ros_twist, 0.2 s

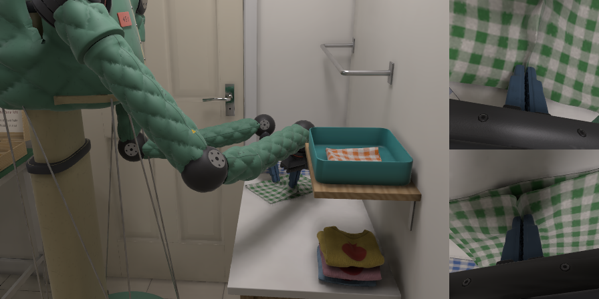R 672 105 817, -13 18 -98, -82 -58 0, 2. L 612 189 797, 24 -34 -91, -82 -57 0, 2. Base. Camera 585 -1347 1477, -10 93 -34, 99 10 -2

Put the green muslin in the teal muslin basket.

right_twist: {linear: {x: -0.012, y: 0.017, z: -0.011}, angular: {x: 0.00, y: 0.00, z: 0.00}}
right_gripper: {position: 0.000}
left_twist: {linear: {x: 0.000, y: 0.000, z: 0.000}, angular: {x: 0.00, y: 0.00, z: 0.00}}
left_gripper: {position: 0.005}
cmd_vel: {linear: {x: 0.000, y: 0.000}, angular: {z: 0.00}}
